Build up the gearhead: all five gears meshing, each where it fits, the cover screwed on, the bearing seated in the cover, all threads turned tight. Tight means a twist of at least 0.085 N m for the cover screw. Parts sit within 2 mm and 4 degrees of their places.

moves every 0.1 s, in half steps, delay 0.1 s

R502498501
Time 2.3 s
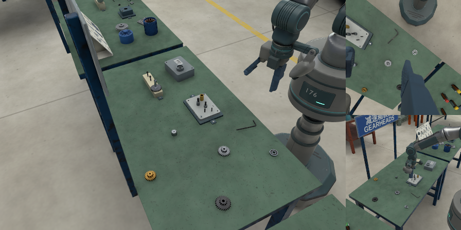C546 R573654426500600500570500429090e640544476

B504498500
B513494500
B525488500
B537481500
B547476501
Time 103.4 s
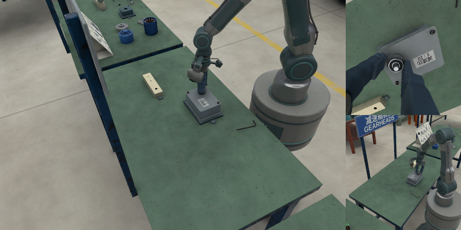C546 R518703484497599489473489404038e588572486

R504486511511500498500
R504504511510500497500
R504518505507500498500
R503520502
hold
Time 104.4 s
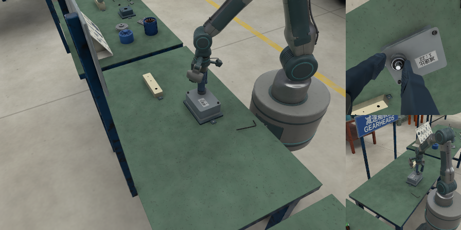C546 R518702485499600497472497404038e588572485

R503468502
R502448501
R502436497503500500504
R502430491
R500430487503500500507
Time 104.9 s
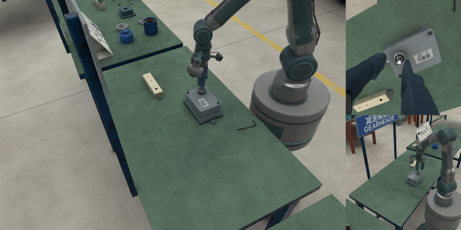C546 R518693486499600497472497404038e594571485

R498444489504500498500
R500460490
R499478494
hold
hold
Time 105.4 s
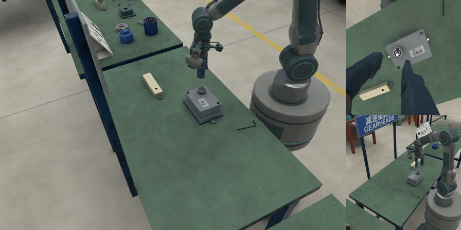C546 R517681483500600500472500404045e600569484

R503498500
hold
hold
R504498498
hold
R506496499
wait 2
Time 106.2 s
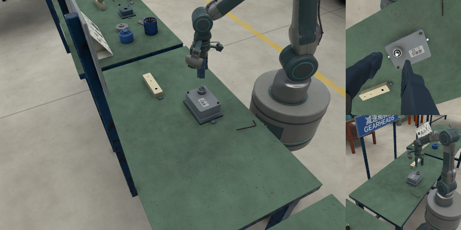C546 R518680483500600500472500404045e600569484

hold
hold
hold
R503498500
hold
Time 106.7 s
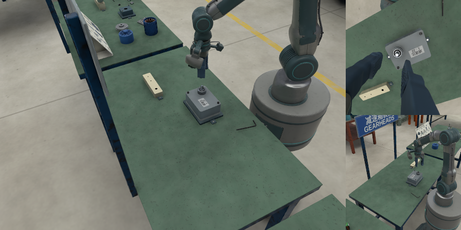C546 R518680483500600500472500404045e600569484

hold
hold
hold
hold
hold
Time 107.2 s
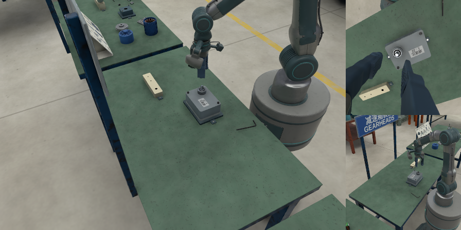C546 R518680483500600500472500404045e600569484

done
